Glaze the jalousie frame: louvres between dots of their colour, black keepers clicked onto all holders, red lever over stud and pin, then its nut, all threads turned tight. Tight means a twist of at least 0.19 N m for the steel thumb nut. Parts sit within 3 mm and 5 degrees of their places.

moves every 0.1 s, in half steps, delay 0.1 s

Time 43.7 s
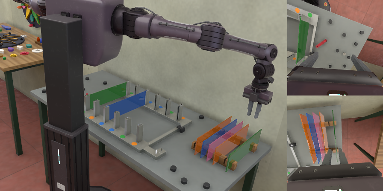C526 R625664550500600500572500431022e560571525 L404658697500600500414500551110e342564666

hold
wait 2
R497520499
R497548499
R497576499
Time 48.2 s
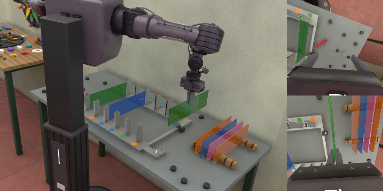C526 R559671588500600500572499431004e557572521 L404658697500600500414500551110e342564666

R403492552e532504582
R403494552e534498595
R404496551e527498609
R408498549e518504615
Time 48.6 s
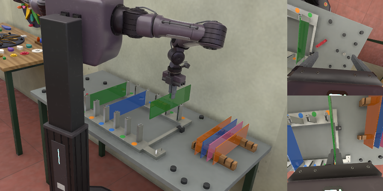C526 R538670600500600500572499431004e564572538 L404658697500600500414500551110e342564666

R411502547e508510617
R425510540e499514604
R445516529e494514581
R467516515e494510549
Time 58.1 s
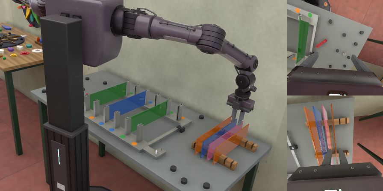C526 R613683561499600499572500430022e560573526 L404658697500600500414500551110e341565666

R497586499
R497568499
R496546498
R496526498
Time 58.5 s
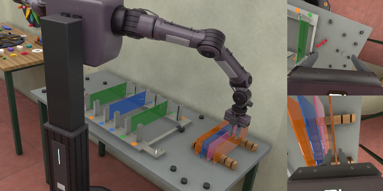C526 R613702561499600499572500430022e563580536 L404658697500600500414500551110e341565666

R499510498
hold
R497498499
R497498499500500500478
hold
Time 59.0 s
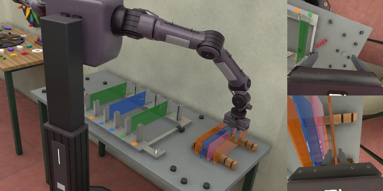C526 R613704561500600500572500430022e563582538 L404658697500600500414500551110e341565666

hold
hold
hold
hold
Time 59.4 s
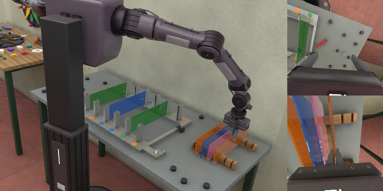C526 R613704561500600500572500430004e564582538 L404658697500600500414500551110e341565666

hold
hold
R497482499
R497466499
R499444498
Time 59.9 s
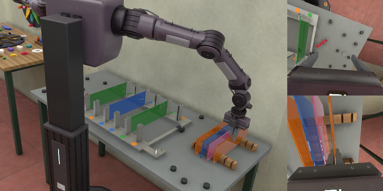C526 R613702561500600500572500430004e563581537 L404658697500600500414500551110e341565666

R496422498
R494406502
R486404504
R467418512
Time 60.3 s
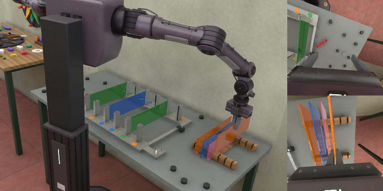C526 R613685562500600500572500430004e561575529 L404658697500600500414500551110e341565666

R448438522
R424462533
R407480540
R399490543e487500480
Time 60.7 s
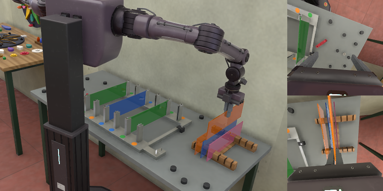C526 R600674567500600500572500430004e556571519 L404658697500600500414500551110e341565666

R397492544e491506487 Le499504503
R395492545
R395490545
R395494541
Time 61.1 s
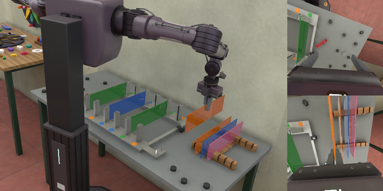C526 R577673578500600500572500430004e554571515 L404658697500600500414500551110e341565666

R397492544
R397492544
R395492545
R397492544
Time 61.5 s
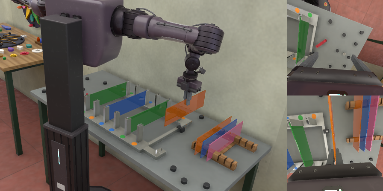C526 R555671588500600500572500430004e557572519 L404658697500600500414500551110e341565666

R401494542
R413502536e530510574
R428510528
R454514518
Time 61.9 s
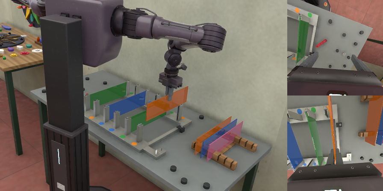C526 R535672597500600500572500430004e563574533 L403658697500600500414500551110e341565666

R474516508
R489510502
hold
hold
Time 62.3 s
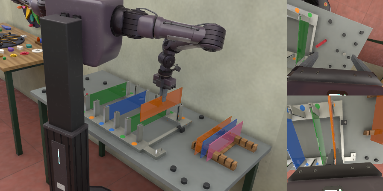C526 R529675599500600500572500430004e565576541 L403658697500600500414500551110e341565666

hold
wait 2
R501498497
R502498499
hold
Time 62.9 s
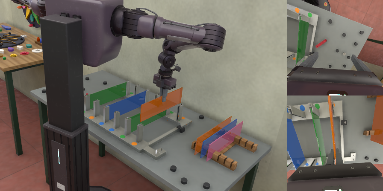C526 R530675599500600500572500430004e565576541 L403658697500600500414500551110e341565666

R501498497
hold
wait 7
R498498497
hold
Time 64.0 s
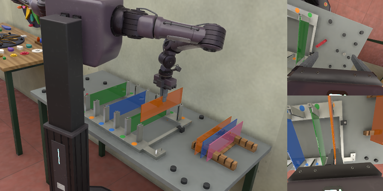C526 R530675599500600500572500430004e565576541 L403658697500600500414500551110e341565666

R499498498
hold
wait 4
R499510498
R499522498
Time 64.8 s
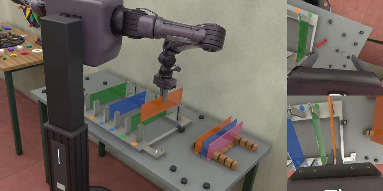C526 R530675599500600500572500430004e565576541 L403658697500600500414500551110e341565666

R499524498
R499516498
R501506497
hold
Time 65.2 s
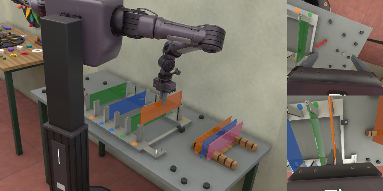C526 R530680599500600500572500430004e565578542 L403658697500600500414500551110e341565666

hold
hold
R499514498
R499534498
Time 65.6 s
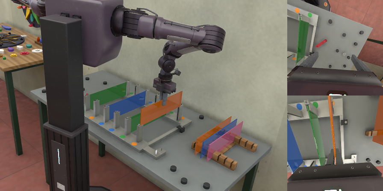C526 R530680599500600500572500430004e565578542 L403658697500600500414500551110e341565666

R499556498
R499570498
R499570498e501522535
R499560498
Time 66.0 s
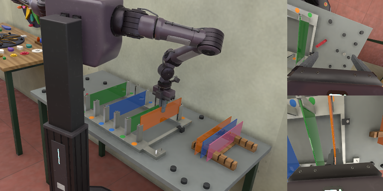C526 R530692599500600499572500430004e565582547 L403658697500600500414500551110e341565666

R501538497
R499518498
R499506498
hold
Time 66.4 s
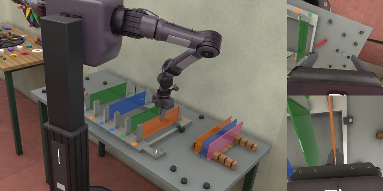C526 R530702599500600500572500430004e565585551 L403658697500600500414500551110e341565666

hold
hold
R501502497500500500518
hold
hold
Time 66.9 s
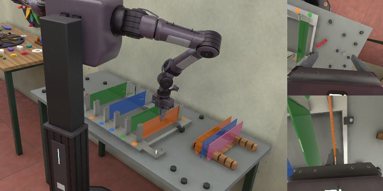C526 R530702599500600500572500430004e565585551 L403658697500600500414500551110e341565666

hold
hold
R499498498
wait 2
R499478498
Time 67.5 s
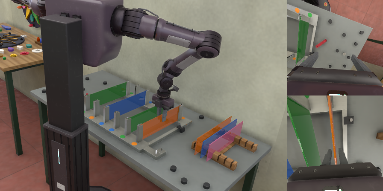C526 R530702599500600500572500430022e565586551 L403658697500600500414500551110e341565666

R501452497
R503428498
R510414493
R531422485
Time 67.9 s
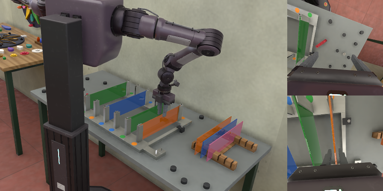C526 R530693599500600500572500430022e565582547 L403658697500600500414500551110e341565666

R555440478
R577458471
R591470467
R597476462
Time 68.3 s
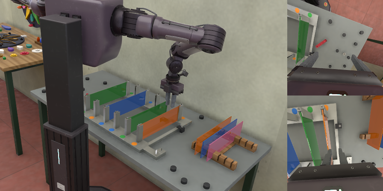C526 R541679595500600500572500430022e563575532 L403658697500600500414500551110e341565666

R597476462
R596476463
R594476464
R594476464
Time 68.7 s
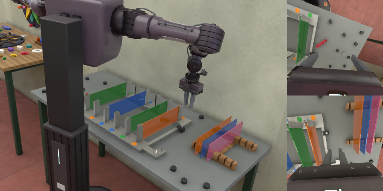C526 R563674587499600500572500430022e557572521 L403658697500600500414500551110e341565666

R597476465
R597476465
R592476465
R582478468
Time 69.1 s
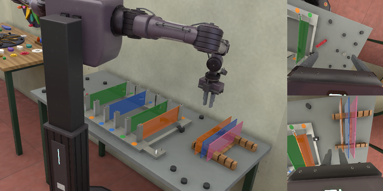C526 R585668579499600500572500430022e556571518 L403658697500600500414500551110e341565666

R567480475501500497500
R546486482
R527490490
R510496493
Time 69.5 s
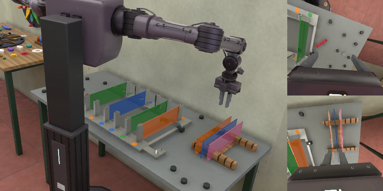C526 R600665573500600500572500430022e556571519 L404658697500600500414500551110e341565666

R501498497500500500500
hold
hold
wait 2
R497498499
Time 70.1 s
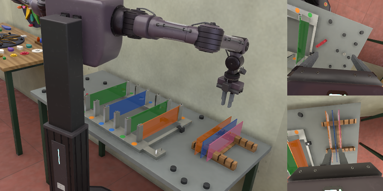C526 R601664573500600500572500430022e557571519 L404658697500600500414500551110e341565666

hold
hold
R497498499
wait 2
R497522499
R497548499
R499576498
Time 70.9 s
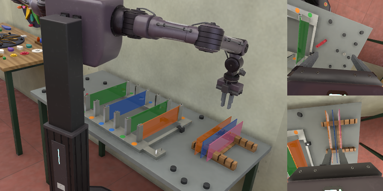C526 R601668573500600500572500430022e557571520 L403658697500600500414500551110e341565666

R500596500
R500604500
R498602501
R497586499
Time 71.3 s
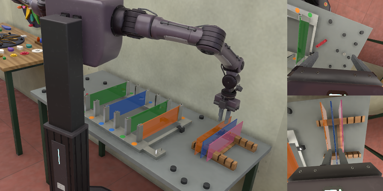C526 R602689573499600500572500430022e561574528 L404658697500600500414500551110e341565666

R498568497
R498546497
R497526499
R497510499
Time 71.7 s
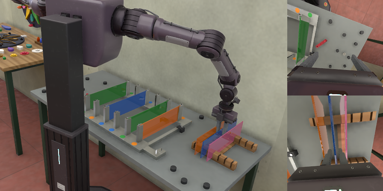C526 R602703573500600500572500430022e563580535 L404658697500600500414500551110e341565666

R497502499
hold
R499498498500500500478
hold
R497498499
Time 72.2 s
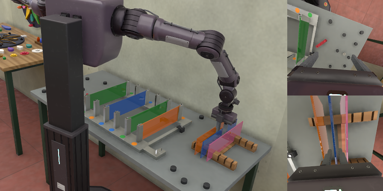C526 R602704573500600500572500430022e563581536 L404658697500600500414500551110e341565666

hold
hold
hold
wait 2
R499482498
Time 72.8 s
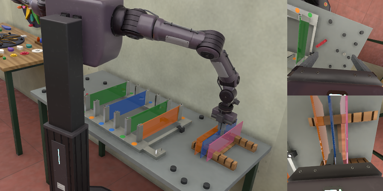C526 R601704573500600500572500430004e563581536 L404658697500600500414500551110e341565666

R499466498
R497444499
R496422501
R494408502
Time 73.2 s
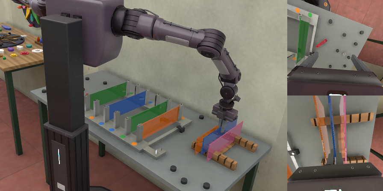C526 R602698573500600500572500430004e562578532 L404658697500600500414500551110e341565666

R489404505
R469418515
R449438524
R426460537
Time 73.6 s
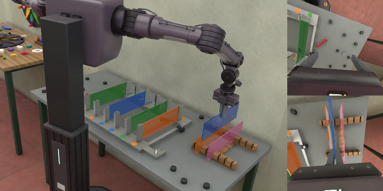C526 R598679575500600500572500430004e559572524 L404658697500600500414500551110e341565666

R411478547
R403486549
R400488552
R399490550
